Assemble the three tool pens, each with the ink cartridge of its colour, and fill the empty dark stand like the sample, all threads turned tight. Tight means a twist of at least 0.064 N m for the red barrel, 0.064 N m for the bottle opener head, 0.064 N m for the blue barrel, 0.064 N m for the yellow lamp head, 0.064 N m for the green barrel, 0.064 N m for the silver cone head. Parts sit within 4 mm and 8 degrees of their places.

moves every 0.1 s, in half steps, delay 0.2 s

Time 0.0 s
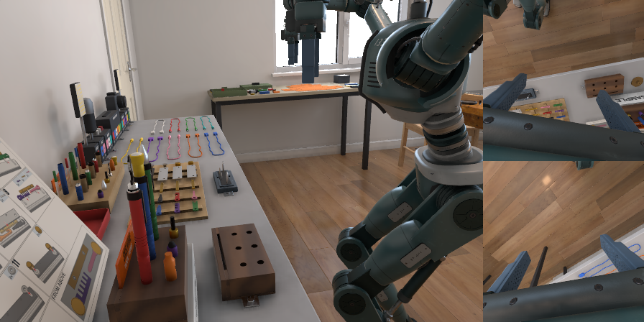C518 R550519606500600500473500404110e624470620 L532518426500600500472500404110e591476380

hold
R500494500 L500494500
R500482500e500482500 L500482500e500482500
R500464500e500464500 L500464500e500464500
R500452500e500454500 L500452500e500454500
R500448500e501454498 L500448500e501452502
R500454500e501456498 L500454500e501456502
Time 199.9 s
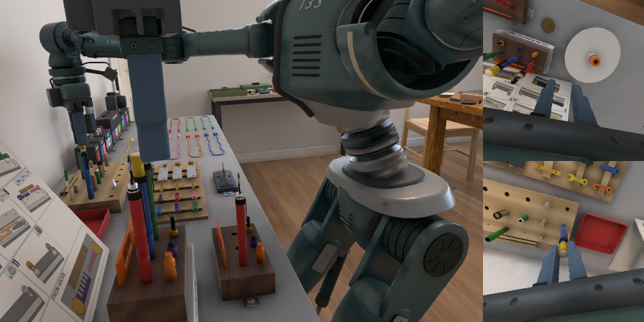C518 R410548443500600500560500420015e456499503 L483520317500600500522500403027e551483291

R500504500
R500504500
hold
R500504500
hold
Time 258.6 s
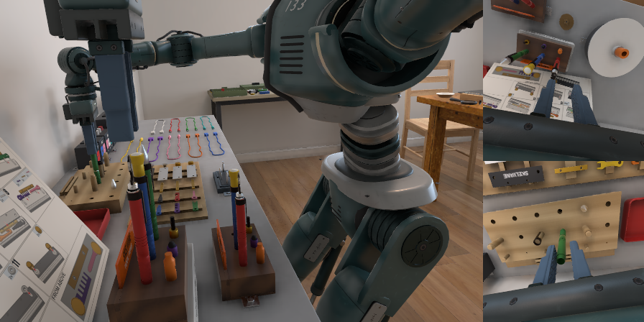C518 R405559467500600500536500407022e459502519 L472520332500600500515500401027e538483301

R500500500
R500500500500504500500
R500504500500520500500
R500508500500542500500
R500510500500574500500
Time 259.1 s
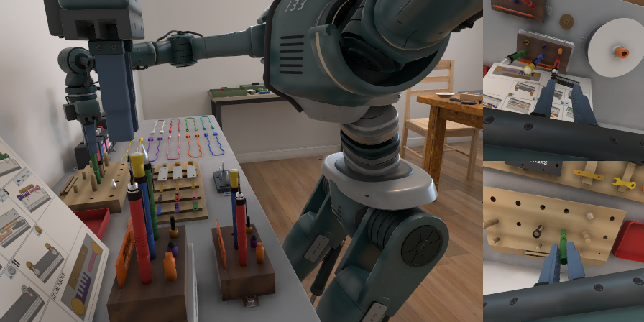C518 R405559468500600500553500415012e459502519 L472520332500600500515500401027e538483301

R500510500500602500500
R500510500500614500500
R500510500500618500500e500500500
R500510500502618501500
R500510500502618501500
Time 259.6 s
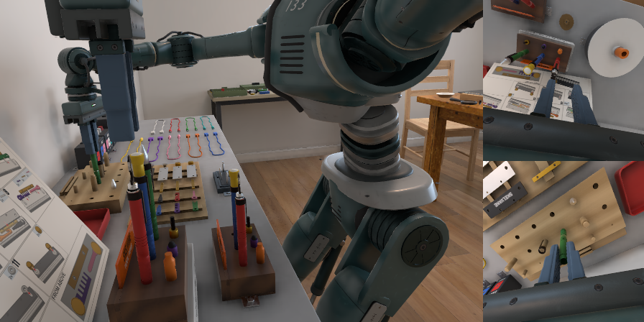C518 R405559468500600500475500403012e459502519 L472520332500600500515500401027e538483301

R500510500499618502500
R500510500499618502500
R500510500500618500500
R500510500500618500500
R502510501499618502500
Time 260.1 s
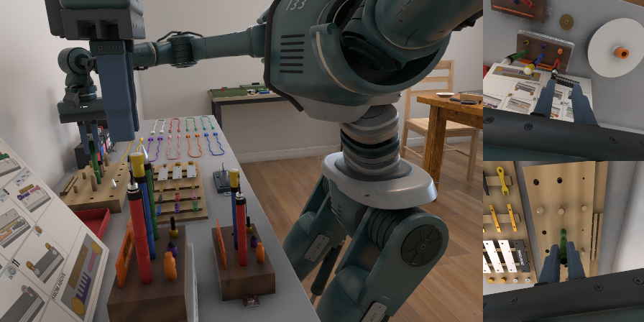C518 R405560467500600500403500477012e459502519 L472520332500600500515500401027e538483301

R502510501499618502500
R500510500500618500500
R500510500500618500500
R502510501500618500500e498498499
R502510501500618500500e501502502
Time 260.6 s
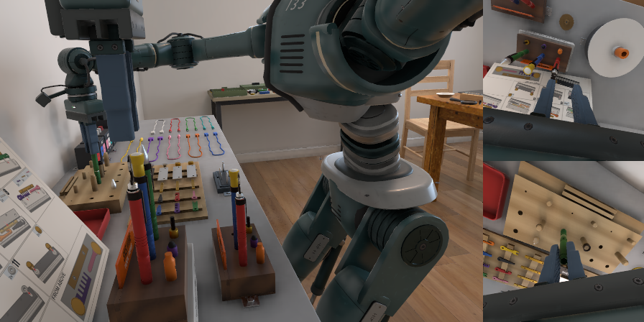C518 R405560467500600500442499581012e459504519 L472520332500600500515500401027e538483301

R502510501500618500500e500506500
R502510499500618500500
R502510499500618500500
R502510499500618500500
R501510498500618500500
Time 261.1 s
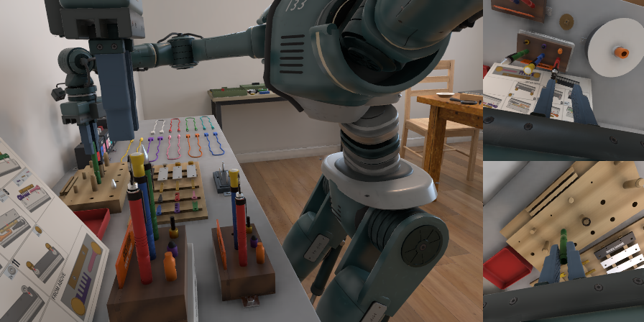C518 R405560468499600500535500594012e459503519 L472520332500600500515500401027e538483301

R501510498500618500500
R501510498500618500500
R501510498498618501500
R500510500498618501500
R500510500500610500500
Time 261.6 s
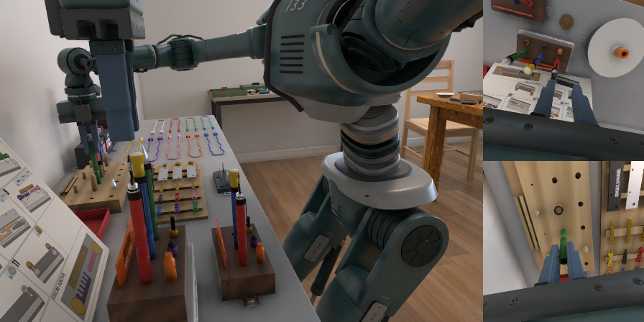C518 R405560467500600501599500514012e459504518 L472520332500600500515500401027e538483301

R500510500500570500500
R502510501500528500500
hold
R500510500
hold
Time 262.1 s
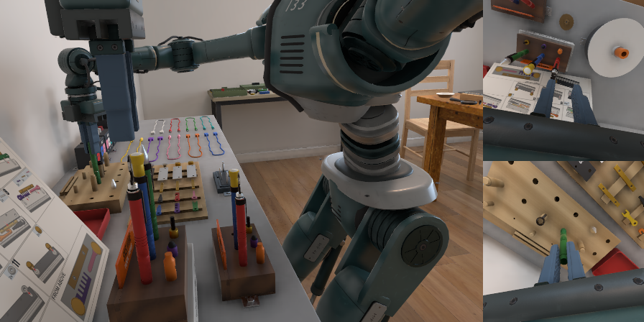C518 R405560467499600500588501452012e459506519 L472520332500600500515500401027e538483301

R500508500500500500510
R500504500
R500498500498492499500
R502492501498450499500
R502496501501406498500
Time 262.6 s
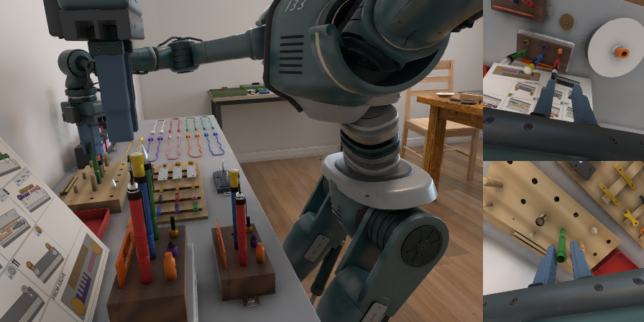C518 R405560467500600500588500452022e459506519 L472520332500600500515500401027e538483301

R500500500501386498500
R498500499501380498500
R500500500498380499500
R500500500498380499500
R499502502500380500500
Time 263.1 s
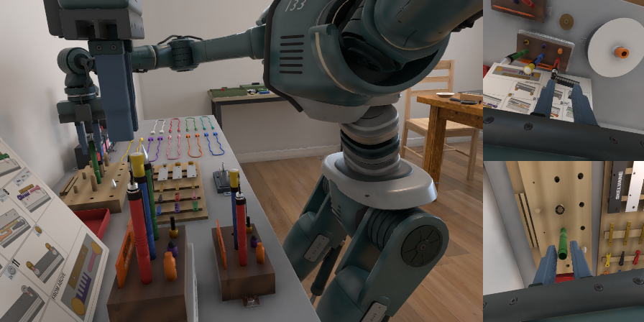C518 R405560467500600500592500539022e459505519 L472520332500600500515500401027e538483301

R500500500500380500500
R500500500501380498500e497490497
R500500500499380498500
R501500498499378498500
R500500500498380499500
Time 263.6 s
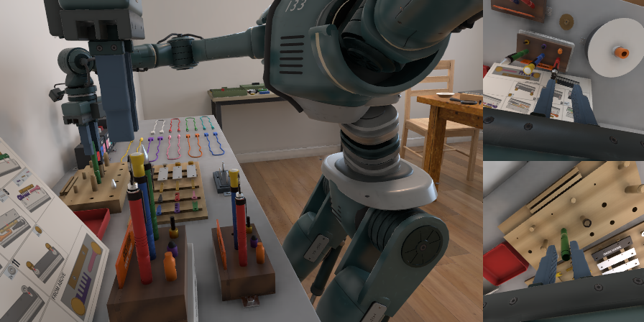C518 R405560467500600500494500600022e459503519 L472520332500600500515500401027e538484301

R500500500498380499500
R499500502500380500500
R500502500500380500500
R500500500501380498500
R500500500499380498500
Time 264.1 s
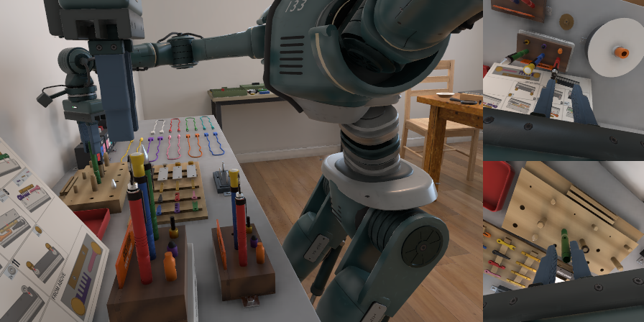C518 R405560467500600500413500549022e459503519 L472520332500600500515500401027e538484301

R500500500499380498500
R500500500498380499500
R500500500500380500500
R500500500500380500500
R500500500501380498500
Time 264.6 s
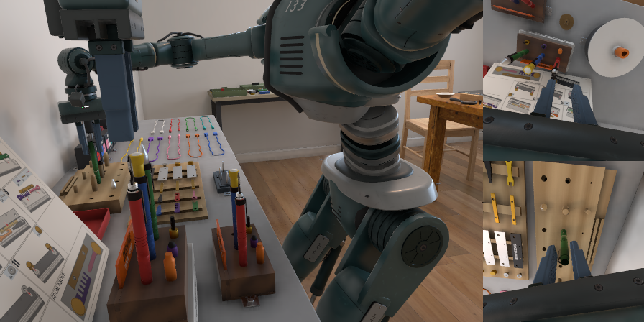C518 R405560467500600500418500443022e459503519 L472520332500600500515500401027e538484301

R500500500499380498500
R500500500499380498500
R500500500500380500500e498488499
R500500500500388500478
R500500500500428500500
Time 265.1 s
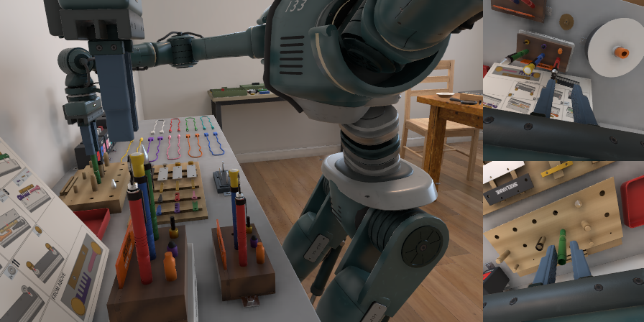C518 R405560468500600500514500401022e459503519 L472520332500600500515500401027e538484301

R500500500501474498500
R500500500
R500502500500502500500
R500506500500520500500
R500510500500542500500
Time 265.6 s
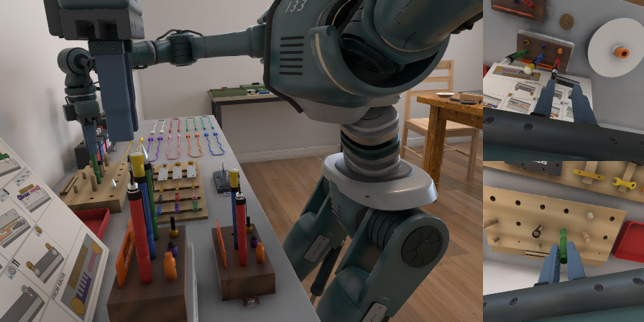C518 R405560467500600500554500416012e459501519 L472520332500600500515500401027e538484301

R500510500500574500500
R500510500500602500500
R500510500499616502500
R500510500499618502500
R500510500500618500500
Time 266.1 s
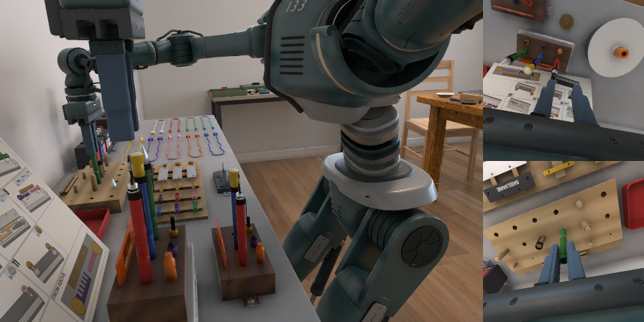C518 R405560467500600500485500401012e459502519 L472520332500600500515500401027e538484301

R500510500500618500500
R500510500500618500500
R500510500499618502500
R501510498499618502500
R501510498500618500500
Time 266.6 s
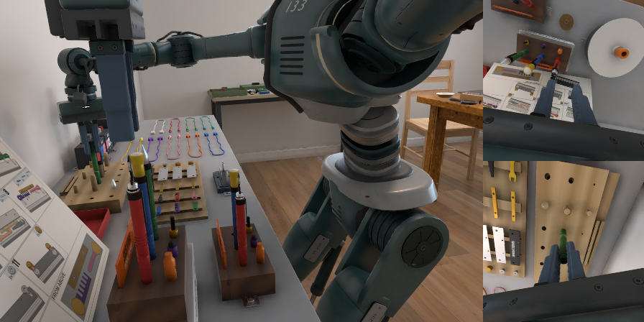C518 R405560468500600500410500457012e459502519 L472520332500600500515500401027e538484301

R500510500500618500500
R500510500499618502500
R500510500499620502500
R500510500499620502500
R501510498500618500500
